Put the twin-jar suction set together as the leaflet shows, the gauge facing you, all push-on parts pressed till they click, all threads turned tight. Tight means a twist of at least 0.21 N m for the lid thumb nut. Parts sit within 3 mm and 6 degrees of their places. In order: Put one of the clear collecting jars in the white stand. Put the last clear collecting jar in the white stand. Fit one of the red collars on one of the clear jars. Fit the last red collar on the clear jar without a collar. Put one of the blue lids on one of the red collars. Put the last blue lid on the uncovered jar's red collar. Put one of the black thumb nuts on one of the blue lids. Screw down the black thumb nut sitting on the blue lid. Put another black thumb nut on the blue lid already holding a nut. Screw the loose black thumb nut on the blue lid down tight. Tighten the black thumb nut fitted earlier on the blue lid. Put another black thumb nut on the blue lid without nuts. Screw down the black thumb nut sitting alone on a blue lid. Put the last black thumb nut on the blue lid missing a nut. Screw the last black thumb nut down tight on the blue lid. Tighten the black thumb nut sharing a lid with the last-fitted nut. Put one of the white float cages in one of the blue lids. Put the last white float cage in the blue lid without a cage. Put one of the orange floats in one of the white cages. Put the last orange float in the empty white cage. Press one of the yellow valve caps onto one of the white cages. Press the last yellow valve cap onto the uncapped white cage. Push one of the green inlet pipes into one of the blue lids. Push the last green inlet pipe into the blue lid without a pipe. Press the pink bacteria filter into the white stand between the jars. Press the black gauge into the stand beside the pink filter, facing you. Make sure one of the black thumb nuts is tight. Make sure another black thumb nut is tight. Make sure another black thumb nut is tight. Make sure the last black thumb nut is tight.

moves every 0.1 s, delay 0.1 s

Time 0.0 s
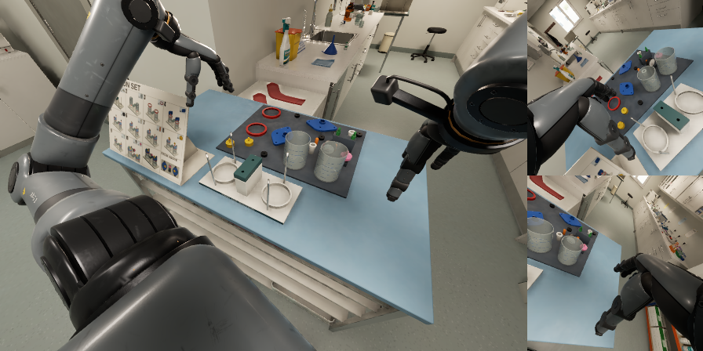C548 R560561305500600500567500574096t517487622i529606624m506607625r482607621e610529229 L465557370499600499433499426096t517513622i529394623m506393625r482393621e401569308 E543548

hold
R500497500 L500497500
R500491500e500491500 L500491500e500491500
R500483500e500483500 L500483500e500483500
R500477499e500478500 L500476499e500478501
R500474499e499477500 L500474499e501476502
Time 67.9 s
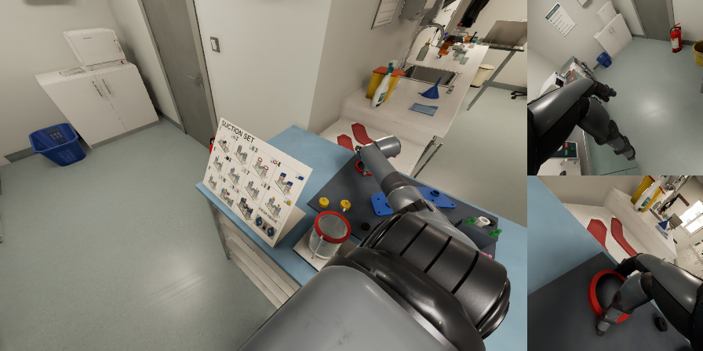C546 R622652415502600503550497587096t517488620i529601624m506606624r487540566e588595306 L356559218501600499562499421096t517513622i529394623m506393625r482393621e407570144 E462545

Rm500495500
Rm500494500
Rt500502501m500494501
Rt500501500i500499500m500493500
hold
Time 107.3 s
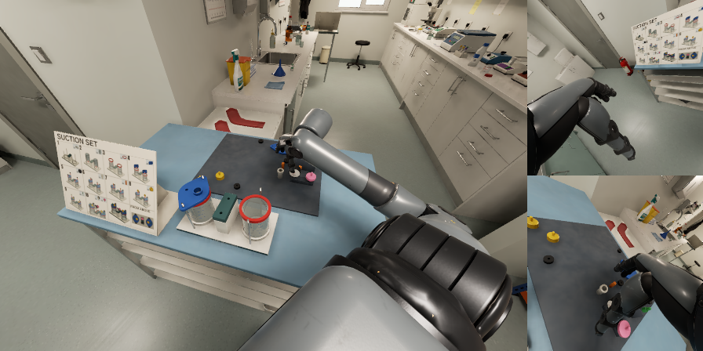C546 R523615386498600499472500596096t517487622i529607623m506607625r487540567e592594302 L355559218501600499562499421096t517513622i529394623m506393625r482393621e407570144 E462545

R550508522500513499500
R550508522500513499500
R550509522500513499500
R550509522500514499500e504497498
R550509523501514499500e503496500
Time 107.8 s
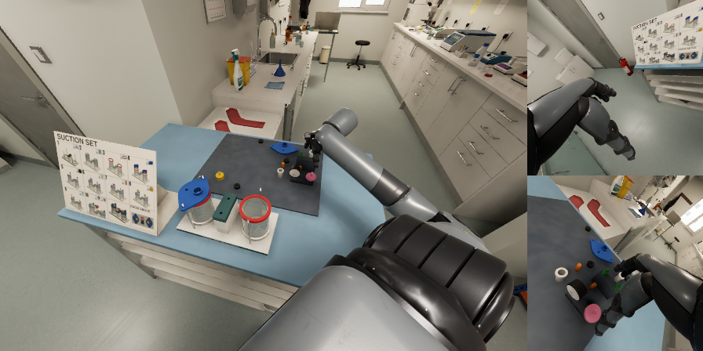C546 R551620398498600499497501600096t517487622i529607623m506607625r487540567e594595297 L355559218501600499562499421096t517513622i529394623m506393625r482393621e407570144 E462545

R550509522501513499500
R550509522500513499500
R550510522500514499500
R550510523501514499500
R549511523501513499500
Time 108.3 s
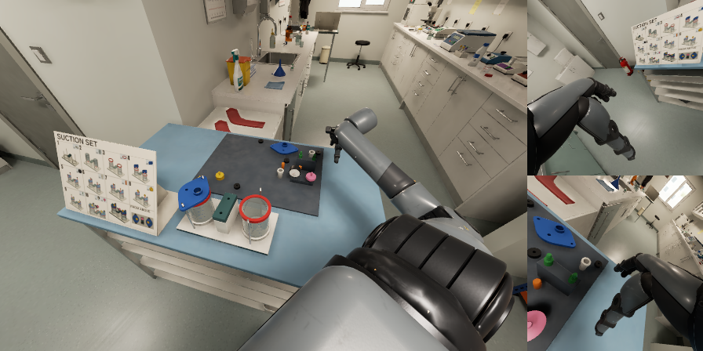C546 R579625410499600499523501597096t517487622i529607623m506607625r487540567e594593299 L355559218501600499562499421096t517513622i529394623m506393625r482393621e407570144 E462545

R549511522500513499500
R549512522500513499500
R547513522501513499500
R541513519501512499500
R530512514501509499500
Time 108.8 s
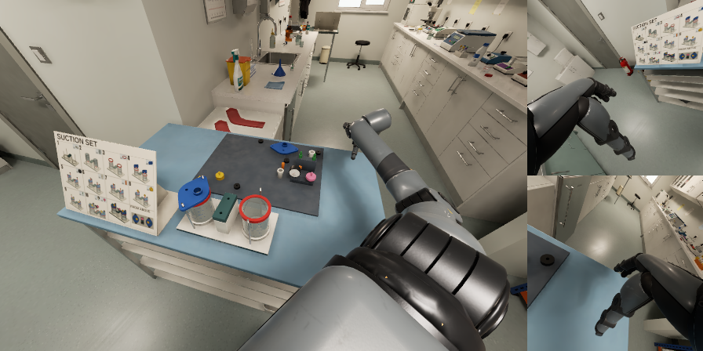C546 R605632422499600499546501589096t517487622i529607623m506607625r487540567e589590309 L355559218501600499562499421096t517513622i529394623m506393625r482393621e407570144 E462545

R519510509501506499500
R508505504
hold
hold
hold
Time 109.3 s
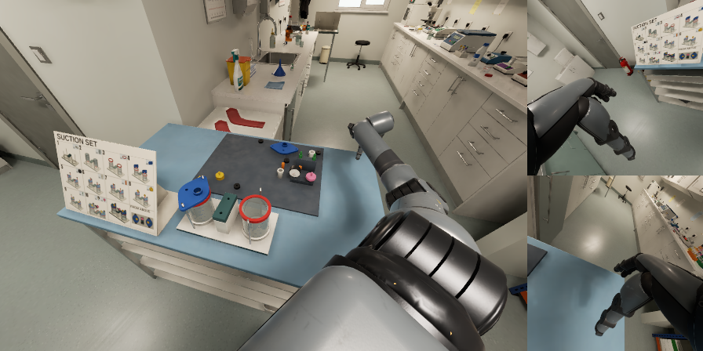C546 R612636425500600500552500585096t517487622i529607623m506607625r487540567e585588315 L356559218501600499562499421096t517513622i529394623m506393625r482393621e407570144 E462545

B501500503
R500500501 B502500514
B504500532
R497499501 L499500499 B507500550
R496498501 L498501498 B509500561
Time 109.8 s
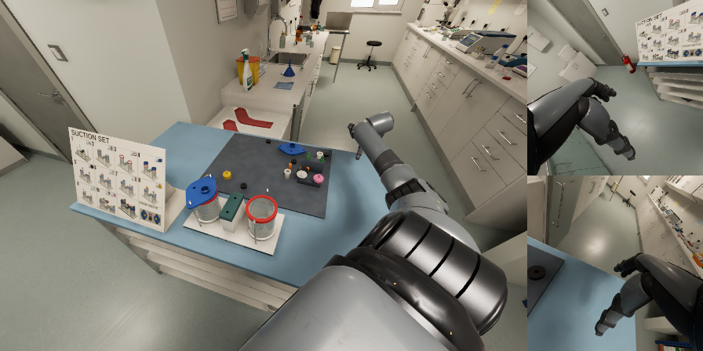C546 R612636425499600500552500585096t517487622i529607623m506607625r487540567e587588313 L355558218500600499562499421096t517513622i529394623m506393625r482393621e405570146 E462545

R496499501 B510501565
L499501499 B510501564
B509501558
B507500548
R502500499 L501499500 B505500536
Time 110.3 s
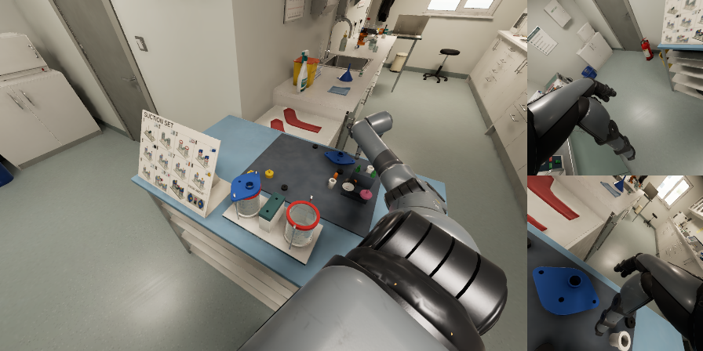C546 R611635425500600500552500585096t517487622i529607623m506607625r487540567e587588313 L356559217501600499562499421096t517513622i529394623m506393625r482393621e406570146 E462545

B503500520
R502500499 L501499501
R503500499 L501499502
hold
hold
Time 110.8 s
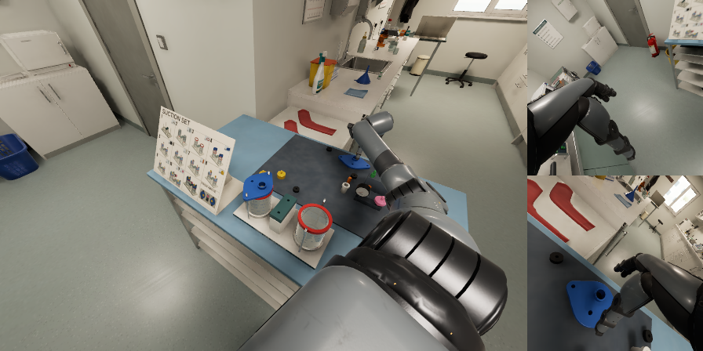C546 R612635425500600500552500585096t517487622i529607623m506607625r487540567e585588315 L355558218501600499562499421096t517513622i529394623m506393625r482393621e407570144 E462545

hold
hold
R503506498
R506511497500501500500
R504509497
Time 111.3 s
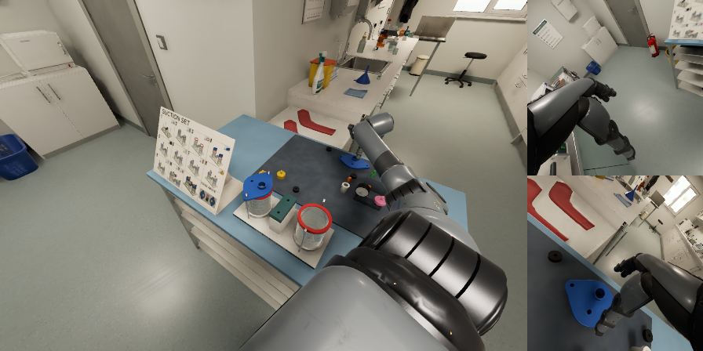C546 R613637424500600500552500585096t517487622i529607623m506607625r487540567e585588315 L355559218501600499562499421096t517513622i529394623m506393625r482393621e407570144 E462545

R501503499
R500500500
hold
hold
hold
R502500499
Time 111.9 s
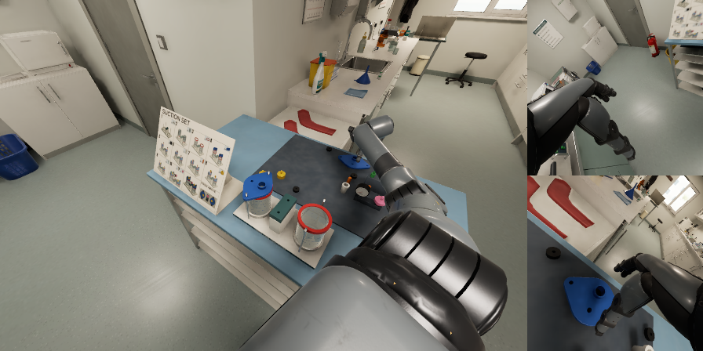C546 R614639424500600500553500585096t517487622i529607623m506607625r487540567e585589314 L355559218501600499562499421096t517513622i529394623m506393625r482393621e407570144 E462545

L500500501
hold
hold
hold
R492508500500501500500
R484517501
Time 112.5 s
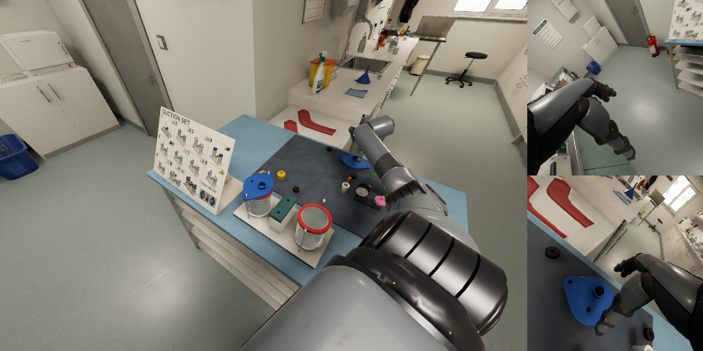C546 R614639424500600500553500585096t517487622i529607623m506607625r487540567e585589314 L355559218501600499562499421096t517513622i529394623m506393625r482393621e407570144 E462545

R485524501500501500500
R493525501
R497522500
R500516500
R500509500
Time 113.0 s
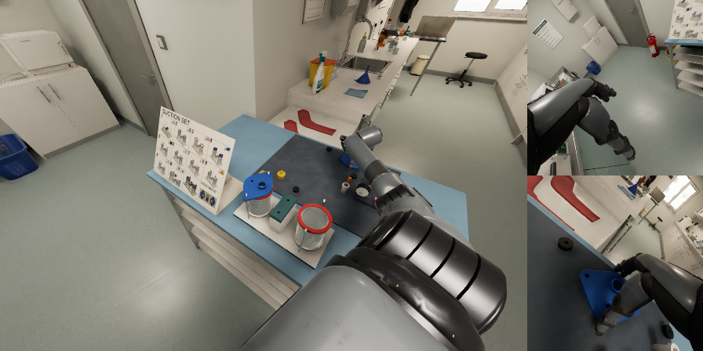C546 R609650424500600500554500584096t517487622i529607623m506607625r487540567e581593315 L355559218501600499562499421096t517513622i529394623m506393625r482393621e407570144 E462545

hold
hold
hold
R501500500t500504502i500497501m500497500
R501499499500500500500i499495502m500495500
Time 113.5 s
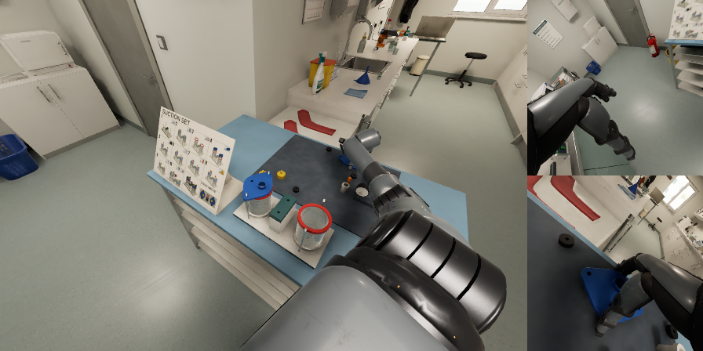C546 R609652424500600500554499584096t517487621i529607623m506607624r487540567e580594315 L355559218501600499562499421096t517513622i529394623m506393625r482393621e407570145 E462545

hold
R500499500i500501500m500495500
Rt500507502i500498500m500498500
Rt500518504i500493502m500493501r500500498
Rt500528504i499487503m500488501r500500497
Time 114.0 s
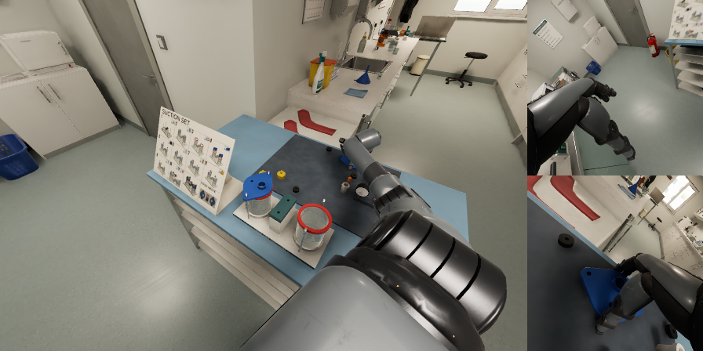C546 R609651424500600500554499584096t517489623i529605624m506603624r487540567e581594315 L355558218501600499562499421096t517513622i529394623m506393625r482393621e407570144 E462545

Rt500530504i499486504m500485501
R500499500t501530503i499484504m500482500r500500497
R500497500i499484504r500500497
R498487499500499500500
R492475497500496500500r500500497
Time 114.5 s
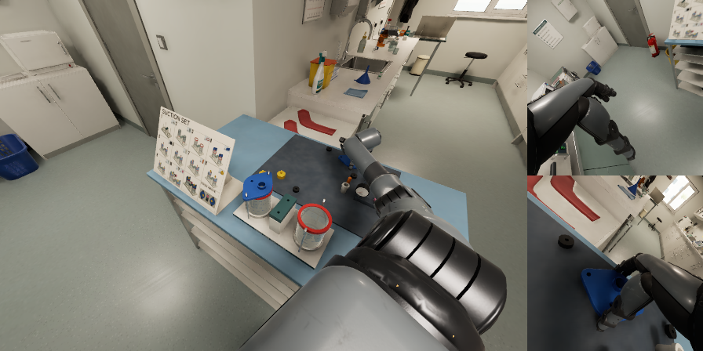C546 R609650424500600500554500584095t516492623i529604624m506603624r487540562e581594314 L355558218501600499562499421096t517513622i529394623m506393625r482393621e407570144 E462545

R479469492500491500500
R467470488500487500500
R460473485500485500500t502530503r500501497
R457475485499484500500e514499484
R456477485499484500500e512497487
